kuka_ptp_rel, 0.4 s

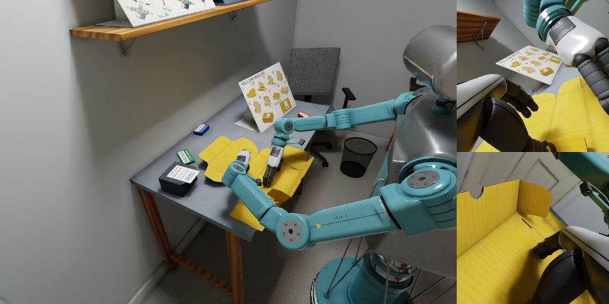R joints 63 19 -61 80 79 -67 -43, 509 -8 15, 2 3 -100, 2 100 3, 96, tips 15 -13 122, 21 104 125, 4 106 125. L joints 58 19 -43 64 99 -51 -63, 619 32 62, 17 -49 -86, -29 80 -52, 52, tips 16 -13 125, 21 -81 126, 4 -80 125. Torso joints 268. Base. Camera 239 736 734, 44 -67 -60, -85 -52 -5

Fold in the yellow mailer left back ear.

R: PTP_REL {A1 -0.02, A2 -0.04, A3 -0.04, A4 -0.01, A5 -0.05, A6 0.03, A7 0.03}
R: GRIP(87.8)
L: PTP_REL {A1 -0.58, A2 2.29, A3 0.13, A4 2.18, A5 2.25, A6 0.28, A7 -0.25}
L: GRIP(51.2)
L: SET_thumb({thumb_x -0.5, thumb_y -1.1, thumb_z -0.8})
